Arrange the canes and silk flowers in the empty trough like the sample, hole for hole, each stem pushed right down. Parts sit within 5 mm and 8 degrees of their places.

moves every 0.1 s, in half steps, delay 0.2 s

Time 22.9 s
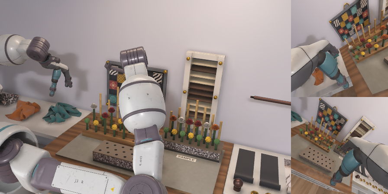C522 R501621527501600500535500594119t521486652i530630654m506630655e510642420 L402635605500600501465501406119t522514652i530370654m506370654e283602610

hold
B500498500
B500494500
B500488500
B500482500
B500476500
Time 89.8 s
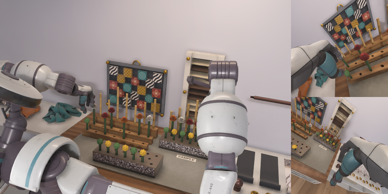C522 R570621501501600500535500594119t521486652i530630654m506630655e548645397 L432665620508596526473527408038t521471653i534412655m509413654e306611593

hold
hold
L500522500502500500500
L500546500
L500568500e511530510
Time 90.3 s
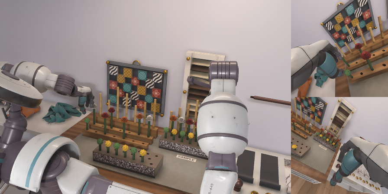C522 R570621501501600500535500594119t521486652i530630654m506630655e549645397 L431666621508596526473527408038t521471653i534412655m509413654e304613593

L500574500e509532510
L500562498e508528508
L500544498
L500520500
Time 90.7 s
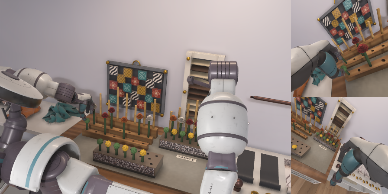C522 R570621501501600500535500594119t521486652i530630654m506630655e549645397 L431678621508596527473528408038t521471653i534412655m509413654e305618595

hold
hold
L500500500
Lt501494500i498502500m498503501
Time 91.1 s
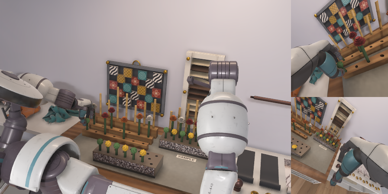C522 R570621501501600500535500594119t521486652i530630654m506630655e548645397 L431684621508596527473528408038t521471653i534412655m509413654e305622596

Lt500492499i498506499m498506498
Lt501492499
Lt501492499i499506499m499506498
Lt501493499i499506499m499505498
Lt500491499m499505498
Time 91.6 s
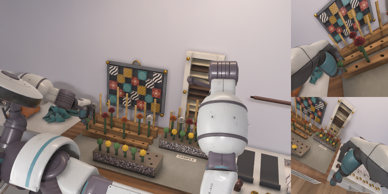C522 R570621501501600500535500594119t521486652i530630654m506630655e548645397 L431684621508596527473528408026t522464653i532418654m508418653e305622596

Lt499491498i499505498m499505497
Lm499505498
Lt499491498m499505498
Li500504499
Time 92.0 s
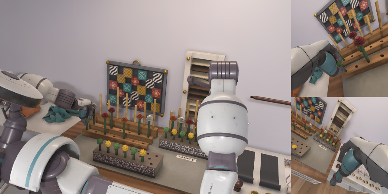C522 R570621501501600500535500594119t521486652i530630654m506630655e548645397 L431684621508596527473528408021t522462653i531420654m506421651e305622596

Lm500505497
hold
hold
L500480500
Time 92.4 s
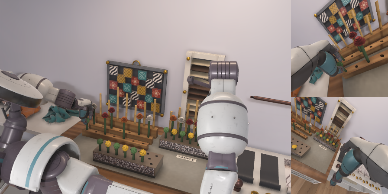C522 R570621501501600500535500594119t521486652i530630654m506630655e548645397 L431684621508596527473528408019t521461653i531420653m505422651e305622596

L500458500
L500432500e500466490
L503422497e501454487
L522418480e525450492
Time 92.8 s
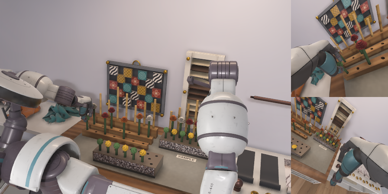C522 R570621501501600500535500594119t521486652i530630654m506630655e548645397 L431678621508596527473528408018t521461653i531420653m505423650e305620596

L543426458e547452499
L564436441e573450502
L574446432e587450503
L579452429500502502500e594458503
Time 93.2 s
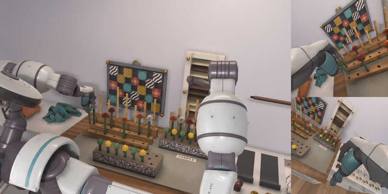C522 R570621501501600500535500594119t521486652i530630654m506630655e548645397 L437663615508596527473528408018t521460653i531420653m505423650e309611594

L579454427e595458499
L579460427498502500500e596462495
L578460425e594458489
L578464425498504500500e593462485
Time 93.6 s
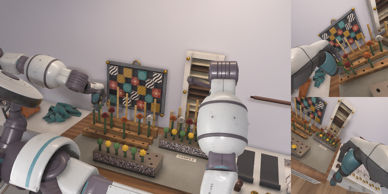C522 R570621501501600500535500594119t521486652i530630654m506630655e549645397 L452653600508596527472528408018t521460653i531420653m505423650e327602595

L582466424e597466482
L580470424e598468478
L582472424498502499500e598472473
L582476424498504499500e598476469
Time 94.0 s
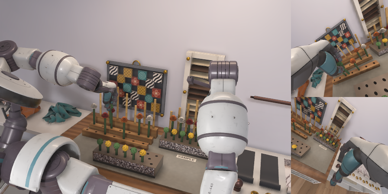C522 R570621501501600500535500594119t521486652i530630654m506630655e549645397 L469646585508596526470527408018t521460653i531421653m505423650e347594592

L584480423e599482467
L583484421500504500500e599482461
L583490421e597486459
L583496421500504498500e596490455
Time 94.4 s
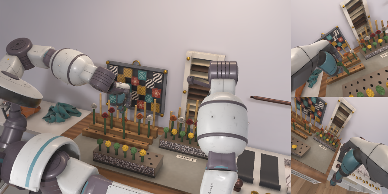C522 R570621501501600500535500594119t521486652i530630654m506630655e549645397 L486641569509597524469526409018t521460653i531421653m505423650e367588586

L583506421e594498456
L580520422498502499500e596506453
L578534425498502499500e594516454
L570554433e586524458
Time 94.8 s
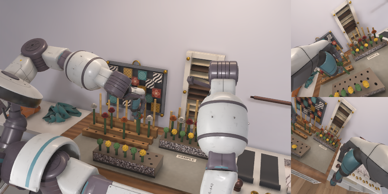C522 R570621501501600500535500594119t521486652i530630654m506630655e549645397 L503641553510597524467526409018t521460653i531421653m505423650e388586577

L560572444500504500500e576534467
L542580461e559538479
L525580477500502498500e539538492
L510564489e521530501
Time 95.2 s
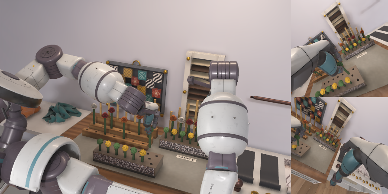C522 R570621501501600500535500594119t521486652i530630654m506630655e549645397 L517653540509597523465525409018t521460653i531421653m505423650e406591568

L503544495e511522503
L500522498e505512503
L500508500
hold
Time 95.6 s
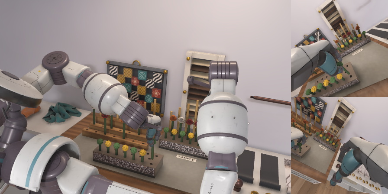C522 R570621501501600500535500594119t521486652i530630654m506630655e548645397 L519665538510597523465525410018t521460653i531421653m505423650e412597567

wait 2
L496512501
L494524500e501528514
L494526501e504540517
L498520500e506540515
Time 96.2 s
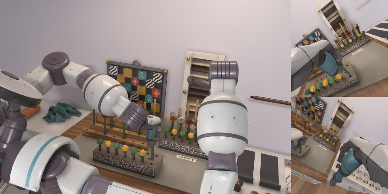C522 R570621501501600500535500594119t521486652i530630654m506630655e548645397 L519666538511597523465525410018t521460653i531421653m505423650e412598567

L500518500
L500522498
L501528498500500502500
L504534499501500504500
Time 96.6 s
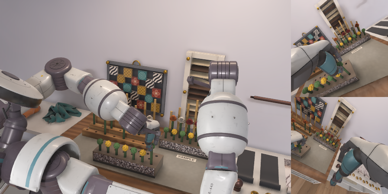C522 R570621501501600500535500594119t521486652i530630654m506630655e549645397 L518670538510597522465525410018t521460653i531421653m505423650e413605570

L506538499501500506500
L506538499501500506500e516534500
L504530499e514542505
L502520500e506538509
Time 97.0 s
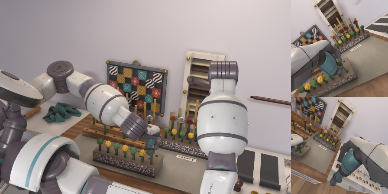C522 R570621501501600500535500594119t521486652i530630654m506630655e549645397 L519677538508597523465524410018t521460653i531421653m505423650e415609570

L500510500e501520506
Le502510501
hold
hold
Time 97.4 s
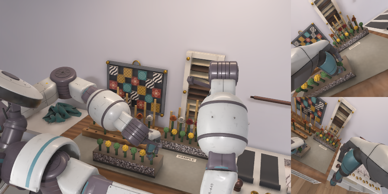C522 R570621501501600500535500594119t521486652i530630654m506630655e549645397 L519681538507597523464524410018t521460653i531421653m505423650e417616571

Lt498505500i500497500m500497500
Lt499505500
Lt499505500i499497500m501497500
Lt499506500i499497499m501497499
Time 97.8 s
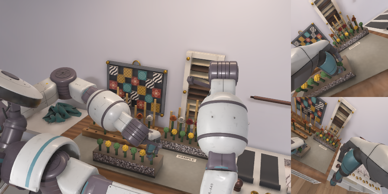C522 R570621501501600500535500594119t521486652i530630654m506630655e548645397 L519681537507597523464524410019t521461653i531420653m505423649e417616571

Lt499506500i499496500m501496501
Li500495501m500495502
Li500498501m500495502
Li500499501m500495502
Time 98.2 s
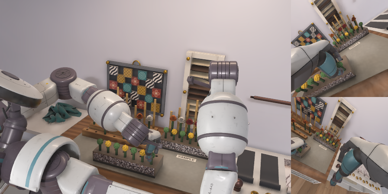C522 R570621501501600500535500594119t521486652i530630654m506630655e548645397 L519682538507597523464524410030t519468653i530416653m506418649e417616571

Li500499501
hold
Lm500499501
hold
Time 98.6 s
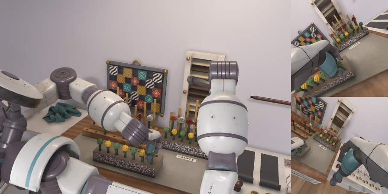C522 R570621501501600500535500594119t521486652i530630654m506630655e548645397 L519682538507597523464524410038t519471653i530412654m506412652e417616571

L500496500t502504500i504498500m503498502
L500482500
L497466505
L486450526
L471444550498500500500e448470531
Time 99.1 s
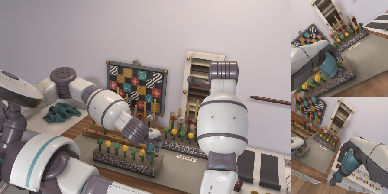C522 R570621501500600500535500594119t521486652i530630654m506630655e548645397 L519679537507597523464524410043t521474653i534410655m509410654e417616571

L459448574494500501500e429478547
L451458586490500502500e418488553
L451464593488500503500e413494555
L451466595488500503500e412496551
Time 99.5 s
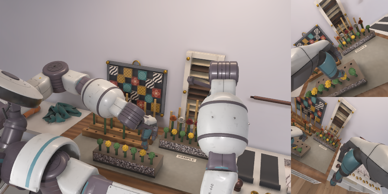C522 R570621501500600500535500594119t521486652i530630654m506630655e548645397 L513669548506598521464522409044t521475653i534410655m509410654e408611577

L449470593487500505500e413500547
L449472593487500505500e414504542
L449472593488500503500e415506538
L449474595488498503500e419506532
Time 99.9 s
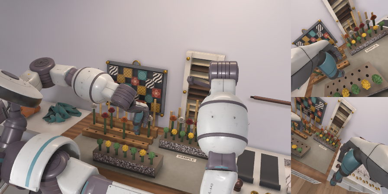C522 R570621501500600500535500594119t521486652i530630654m506630655e548645397 L502662567504599512464513408044t521475653i534410655m509410654e390610587

L449476595488498503500e420504528
L449476593490500502500
L453482586492500502500
L461486574495500503500
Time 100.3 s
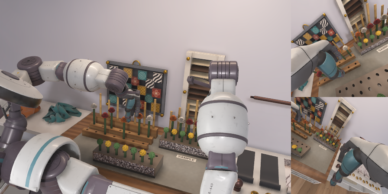C522 R570621501501600500535500594119t521486652i530630654m506630655e548645397 L492657586502600504464504407044t521475653i534410655m509410654e373611594

L472494554497500503500
L482498533
L492502516
L497500505
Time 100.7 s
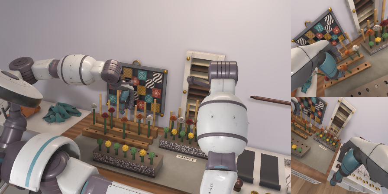C522 R570621501501600500535500594119t521486652i530630654m506630655e548645397 L484655599500600500464500407044t521475653i534410655m509410654e362613597

hold
hold
hold
L500520500
L498542500e497516505
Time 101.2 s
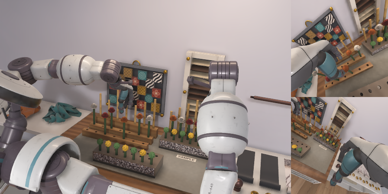C522 R570621501501600500535500594119t521486652i530630654m506630655e548645397 L483655601500600500464500407044t521475653i534410655m509410654e360614598

L498572500e498532509
L498586500e499542511
L500590500500500498500e499546511
L500582500e500542508
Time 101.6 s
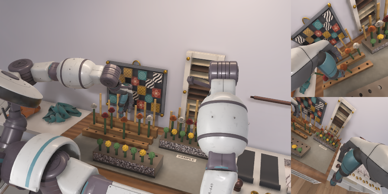C522 R570621501501600500535500594119t521486652i530630654m506630655e548645397 L483662601500600501464500407044t521475653i534410655m509410654e360617599

L500562500e501532506
L500538500e500518502
Re497496495 L498518500
hold
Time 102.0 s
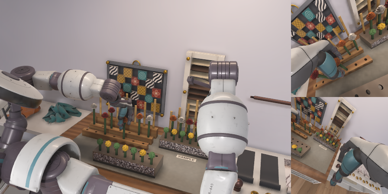C522 R570621501501600500535500594119t521486652i530630654m506630655e549645398 L484679601500600500464500407044t521475653i534410655m509410654e360626601

hold
L502496501
hold
hold
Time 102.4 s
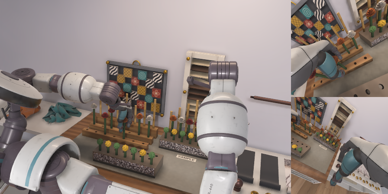C522 R570621501501600500535500594119t521486652i530630654m506630655e548645397 L483681601501600500464501407044t521475653i534410655m509410654e360628601

hold
L500500498
hold
hold
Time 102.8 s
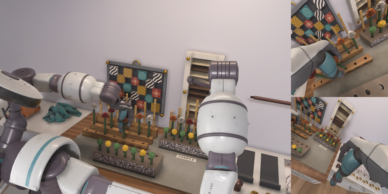C522 R570621501501600500535500594119t521486652i530630654m506630655e548645397 L483681601501600500464501407044t521475653i534410655m509410654e360628601

hold
Lt501496500i500504500m500503500
Lt501495500i500505500m500505500
Li500505500
Lt500496500i500505500m500505500
Lt500497500i500505500m500505500
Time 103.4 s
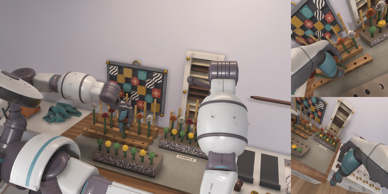C522 R570621501501600500535500594119t521486652i530630654m506630655e548645397 L483681601501600500464501407037t521471653i534414655m509413654e360628601

Lt500497500i500505500m500505500
Lt500497500i500506500m500505500
Lt500497500i500505500m500505500
Lt500496500i500506500m500505500
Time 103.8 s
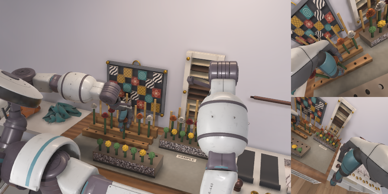C522 R570621501501600500535500594119t521486652i530630654m506630655e548645397 L483681601501600500464501407027t522467653i534420655m509419654e360628601

Lt500496500i500506500m500505500
Lt500496500i500506500m500505500
Lt500496500i500506500m500505500
Lt499496500i499506500m500505500
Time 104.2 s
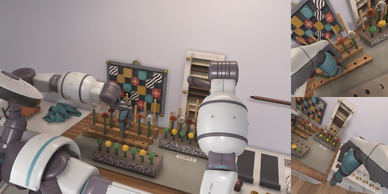C522 R570621501501600500535500594119t521486652i530630654m506630655e548645397 L483681601501600500464501407016t522463653i534427655m509425654e360628601

Lt499496500i499506500m500505500
Lt500496500m500505500
Lt500496500m500505500
Lt500499500i500502499m500501500
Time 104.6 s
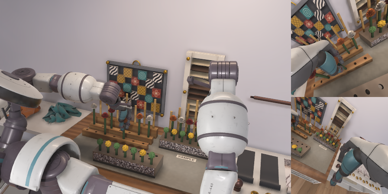C522 R570621501501600500535500594119t521486652i530630654m506630655e548645397 L483681601501600500464501407005t521458653i533434655m509431655e360628601

Lt500497499i500504499m500501499
Lt501493498i499505498m500503498
Lt501491497i499505498m500504497
L500492500e500486498
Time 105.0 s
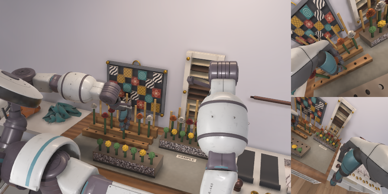C522 R570621501501600500535500594119t521486652i530630654m506630655e548645397 L483681601501600500464501407002t521457653i534436655m509433655e360628601

L500476500t501494498i499503499m499504498
L500452500t500495499
L500434500
L496424491m500503499
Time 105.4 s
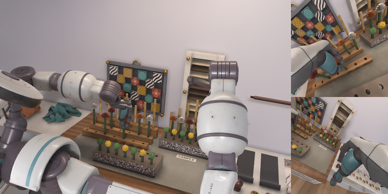C522 R570621501501600500535500594119t521486652i530630654m506630655e548645397 L483678601501600500464501407000t521456652i533437654m509433654e360626601

L487428474e494456491
L473442451e488460493
L462462429498500500500e482466494
L452484413
